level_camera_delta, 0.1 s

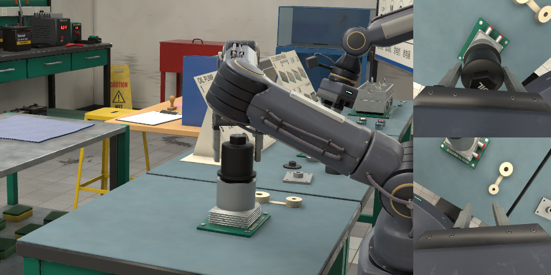R 284 315 1608, -32 94 -9, -25 0 97, 41. L 79 356 1495, 0 100 0, 99 0 14, 81. Camera 514, 1 21 98, 100 -3 0

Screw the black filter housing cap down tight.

R500500500 L500500500500450500500
